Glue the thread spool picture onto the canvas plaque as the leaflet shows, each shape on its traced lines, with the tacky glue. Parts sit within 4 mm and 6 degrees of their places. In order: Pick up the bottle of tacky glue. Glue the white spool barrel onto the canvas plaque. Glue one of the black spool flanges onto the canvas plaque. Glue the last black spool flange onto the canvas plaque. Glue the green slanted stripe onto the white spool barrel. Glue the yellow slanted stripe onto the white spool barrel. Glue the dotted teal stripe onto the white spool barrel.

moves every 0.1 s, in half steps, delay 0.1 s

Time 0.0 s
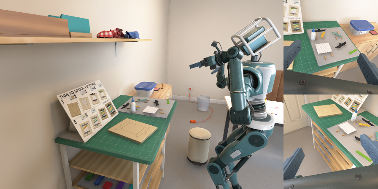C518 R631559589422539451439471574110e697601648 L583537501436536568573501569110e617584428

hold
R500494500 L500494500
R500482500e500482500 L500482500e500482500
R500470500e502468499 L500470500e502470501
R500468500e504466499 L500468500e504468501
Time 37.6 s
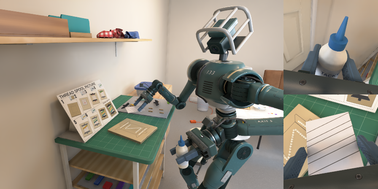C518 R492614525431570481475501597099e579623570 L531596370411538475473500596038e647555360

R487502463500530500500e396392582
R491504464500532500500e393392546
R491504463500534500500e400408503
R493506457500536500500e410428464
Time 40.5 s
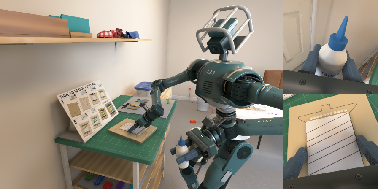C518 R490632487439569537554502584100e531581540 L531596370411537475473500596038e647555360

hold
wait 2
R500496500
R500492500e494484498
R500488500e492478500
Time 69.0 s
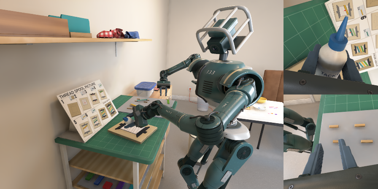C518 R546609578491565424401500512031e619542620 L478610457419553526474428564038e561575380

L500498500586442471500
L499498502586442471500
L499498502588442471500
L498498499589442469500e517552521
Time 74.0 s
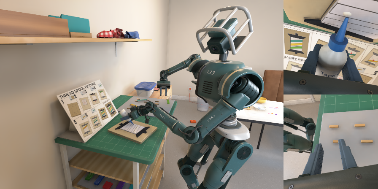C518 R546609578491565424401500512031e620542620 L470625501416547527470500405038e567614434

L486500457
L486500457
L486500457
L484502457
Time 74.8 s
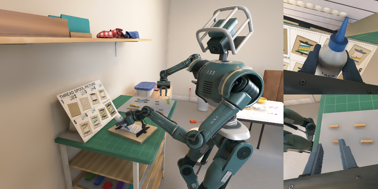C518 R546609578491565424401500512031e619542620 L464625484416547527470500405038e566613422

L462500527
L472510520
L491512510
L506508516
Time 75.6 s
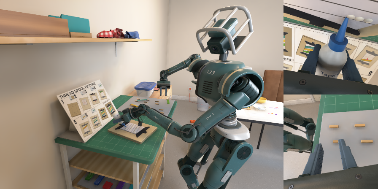C518 R546609578491565424401500512031e619542620 L459625495416547527469500405038e562610432

L514500543
L514500543e498496524
L512498540e498494522
L508490525
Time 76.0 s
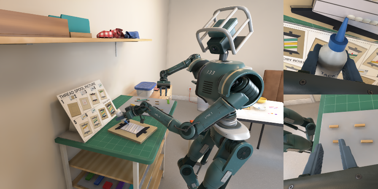C518 R546609578491565424401500512031e619542620 L462625504416547527469500405038e562610438

L504482509
L500484500
hold
L500498500
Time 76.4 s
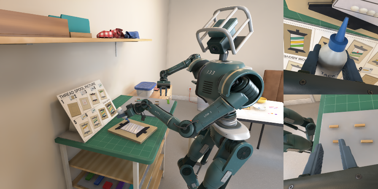C518 R546609578491565424401500512031e619542620 L463623507416547527470500405038e562609440

hold
R501502498 L500496500498502499500
R499510489 L500482500489508503500
R499518481 L500464500477512508500
R498522477 L500458500471516509500
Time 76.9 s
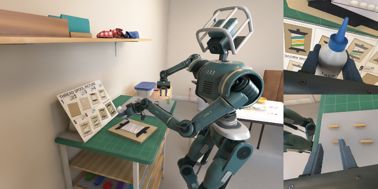C518 R546609578491564424401500512031e619542620 L463621507416548527467496406038e561608440

R497522479 L500460500466520512500
R497514487 L500476500445532519500
L502492501423544527500
L502500501411550531500
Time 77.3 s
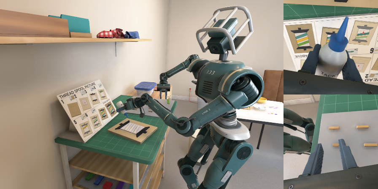C518 R546614573491564424401500512031e617543620 L463613507416547527454467418038e555602435

L500502500409552530500
L501502498409552530500
L501502498409552530500
L500502500409552530500e467432483
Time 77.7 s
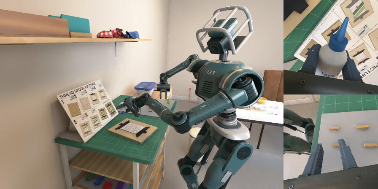C518 R546614573491564424401500512031e617543620 L463613507416547528447418478038e548592428

L500502500409550530500
L501502498409550530500
L502502499409552530500
L501502498409552530500
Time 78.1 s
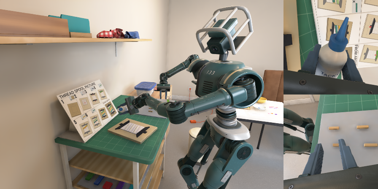C518 R546614573491564424401500512031e617543620 L463613507416548527471420552038e542578426

L501502498416548528500
L504498485446530517500
L509496467480510505500
L509494440494498500500
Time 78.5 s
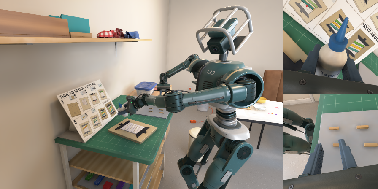C518 R546614573491564424401500512031e617543620 L464613506416548527506459591038e539566426

L510490422496496501500e507480434
L512488406495494503500e512476423
L515488396493494502500
L518488393493492502500
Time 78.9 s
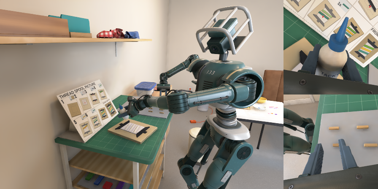C518 R546614573491564424401500512031e617543620 L466611490415548523505463593038e541562413

L521486394493492502500
L526486393491492502500
L530488394491492502500
L534488395491490502500
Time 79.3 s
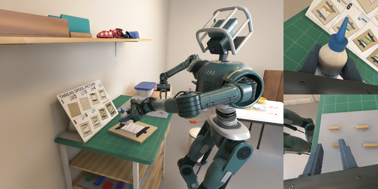C518 R546614573491564424401500512031e617543620 L471609468414548516500469595038e547558395

L537488396489490501500
L539486399489490503500e553478431
L543486400491490504500e560480435
L547488401491490504500
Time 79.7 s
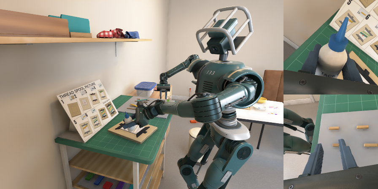C518 R546614573491564424401500512031e617543620 L479606446412547507495476597038e558555379

L549488401489490503500
L552488404489492503500
L554488405489492503500
L556488405491490502500
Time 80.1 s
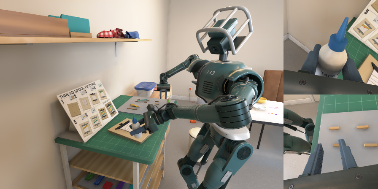C518 R546614573491564424401500512031e617543620 L490603425411545497489483598038e574553366

L557488407491490502500
L561488410491490504500
L563488411491492504500
L564488411491492502500
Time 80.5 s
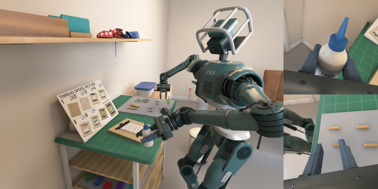C518 R546614573491564424401500512031e617543620 L503601405410543488482490598038e596554356

L564490413491492502500
L565490416491492504500
L567490418493494502500
L563490424493494502500e625518527
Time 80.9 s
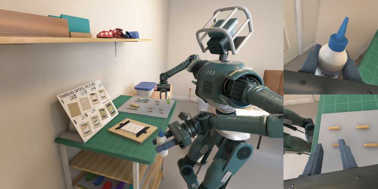C518 R546614573491564424401500512031e617543620 L517599386410540480477496597038e623556353

L555490434495496503500
L538492448496496501500
L527496461
L513498481
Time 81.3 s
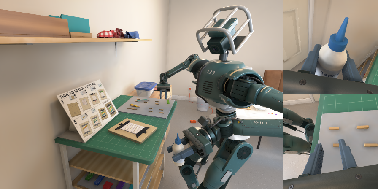C518 R546614573491564424401500512031e617543620 L529597372411538476474500596038e646559359

hold
hold
hold
B499498500
B497494500
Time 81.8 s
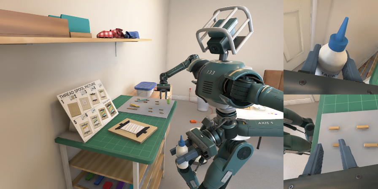C518 R546614573491564424401500512031e617543620 L531597370411538475473500596038e649558360

B494488500
B491482500
B488477500
B486472500
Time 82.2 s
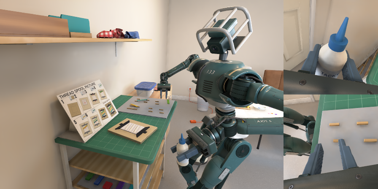C518 R547614578491565424401500512031e618543625 L532597374411538475473500596038e650558365

L500498500 B485468501
B484466501
B483465501
B482464500
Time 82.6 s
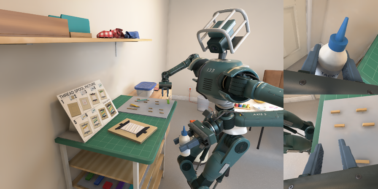C518 R552614592491565424401500512031e623543639 L537596388411538475473500596038e655558379

B483465500
B484467500
B485471501
B487475500
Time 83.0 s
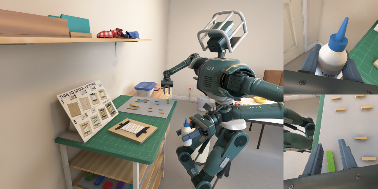C518 R558614607491564424401500512031e629543654 L543596404411538475473500596038e661558394

B490480500
B493485500
B496491500
hold
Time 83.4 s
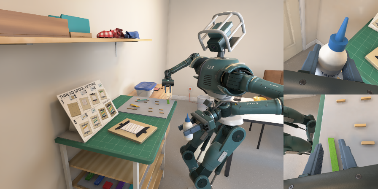C518 R561614617491564424401500512031e632543664 L547596413411538475473500596038e665558404

hold
hold
hold
hold
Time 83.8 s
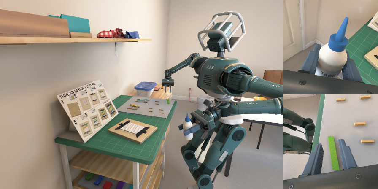C518 R562614617491565424401500512031e632543665 L547597414411538475473500596038e665558405

R502514499
R503530497
R503546497
R505556497
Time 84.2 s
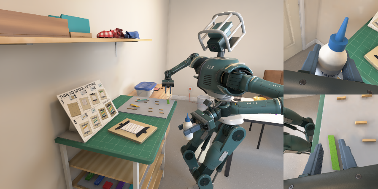C518 R562617617491564424401500512031e631543665 L547597414411538475473500596038e665558405

R505550497
R502538499
R501520498
hold
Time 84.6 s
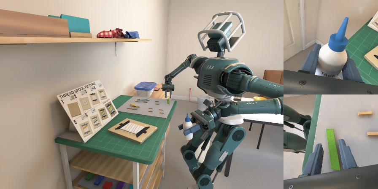C518 R563627616491564424401500512031e627546666 L547597414411538475473500596038e665558405

R502500501
hold
R501502498
R498512483
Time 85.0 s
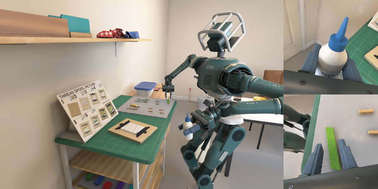C518 R563628616491564424401500512031e626546666 L547597414411538475473500596038e665558405

R497524470498502499500
R500526477
R500520492
R500514500502500501500
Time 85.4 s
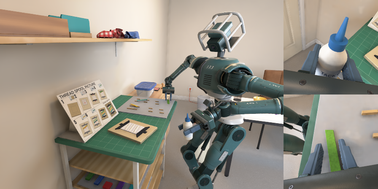C518 R563631612490564423401500513031e623548666 L547597414411538475473500596038e665558405

R499510502
R500506500
hold
hold
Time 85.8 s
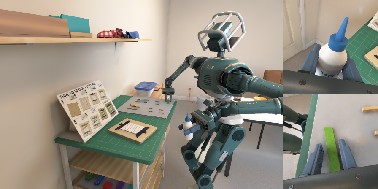C518 R562634612490564424401500513031e622548666 L547597414411538475473500596038e665558405

R500500500500500500469
hold
hold
hold
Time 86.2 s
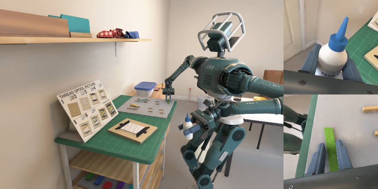C518 R562634612490564424401500513019e622549666 L547597414411538475473500596038e665558405

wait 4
R500498500
R500494500
R500490500
R500486500
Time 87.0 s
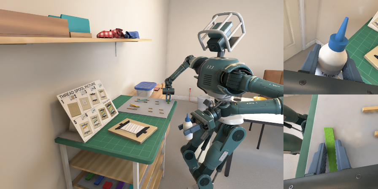C518 R562633612490564424401500513018e623548666 L547597414411538475473500596038e665558405

R496478493
R488470482
R476462465
R464456449
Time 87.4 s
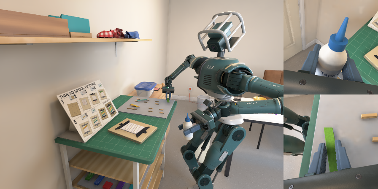C518 R561629610490564424401500513018e624547666 L547596414411538475473500596038e665558405

R453456434500502500500
R446460422
R441468416498504499500
R442474415498504499500
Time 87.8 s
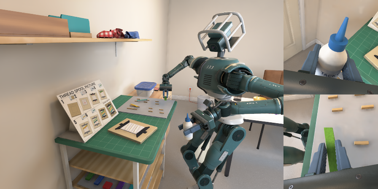C518 R552620597490565424401500513018e618550666 L547597414411538475473500596038e665558405

R442480415500506500500
R440484412
R440486412499506502500
R438490412499506502500e412532471
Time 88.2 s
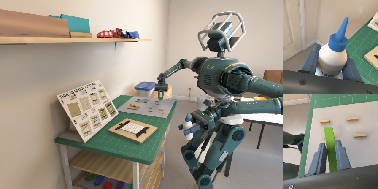C518 R540615579488564424401501516018e603558664 L547596414411538475473500596038e665558405

R438492412500506500500
R438494412502506501500
R440498414502506501500
R440500414500506500500
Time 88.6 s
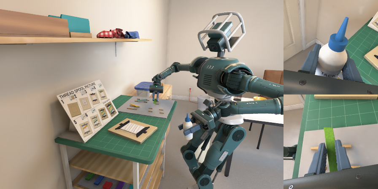C518 R527613559485564425402500520018e583565657 L547597414411538475473500596038e665558405

R440502414500506500500
R440504412499506502500
R440506414499506502500
R440508414500506500500
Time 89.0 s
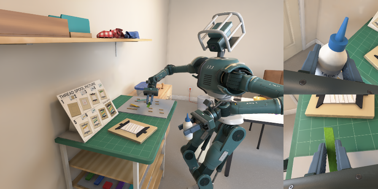C518 R514613540482564425403500523018e566569643 L547597414411538475473500596038e665558405

R438510413502506501500e438504413
R440512414e445500411
R440514414499504502500e454508407
R439516416499506502500e461514403
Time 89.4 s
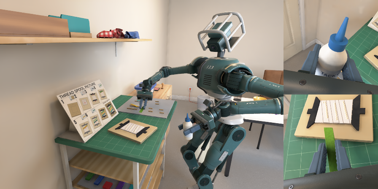C518 R501615522480564426404500526018e553570625 L547597414411538475473500596038e665558405

R439520416500506500500
R441522416
R445524424500504500500
R453526436
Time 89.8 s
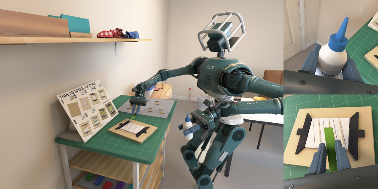C518 R489618503478564426404501529018e546574602 L547597414411538475473500596038e665559405

R467526454
R477524469
R487514486
hold
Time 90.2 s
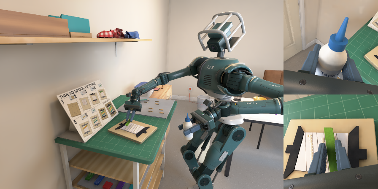C518 R481623492477564427405501530018e546577585 L547597414411538475473500596038e665558405

hold
hold
R499514504502500501500
R497526505
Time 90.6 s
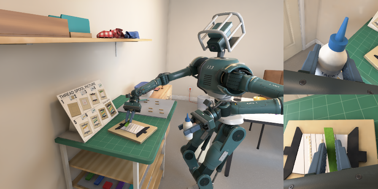C518 R480624491477564427405500531018e546577584 L547597414411538475473500596038e665558405

R497526503
R500518500
R500514500
R500512500
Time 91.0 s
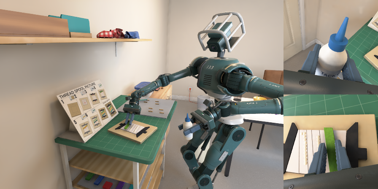C518 R480628492477564427405500531018e547579582 L547597414411538475473500596038e665558405

R500510500
R500508500
hold
R500506500502500501510
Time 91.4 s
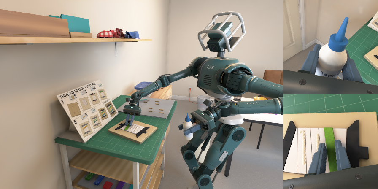C518 R480630492476564427405500531018e547580581 L547596414411538475473500596038e665558405

R500506500502500501505
R500504500500500500500
hold
hold
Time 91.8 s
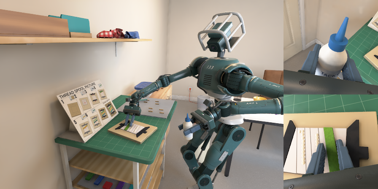C518 R480630492476564427405500531023e547581581 L547597414411538475473500596038e665559405

hold
R500500500
R500498500
R500492500
R499484502500500500508
R499476510
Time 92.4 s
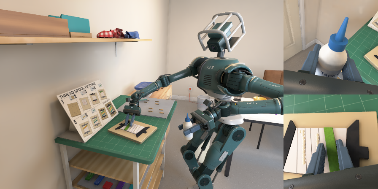C518 R480630492476564427405500531023e547580582 L547597414411538475473500596038e665559405

R501470521500502500500
R499464535500512500500
R498460547501522498500
R500466556501532496500
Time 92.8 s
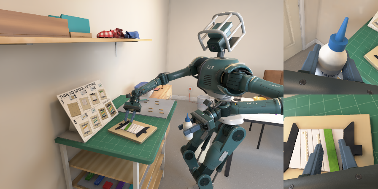C518 R480624496474564428406500534031e546576589 L547597414411538475473500596038e665559405

R499472560501536496500
R499478560501538496500
R497482557501540496500
R500488554499540496500
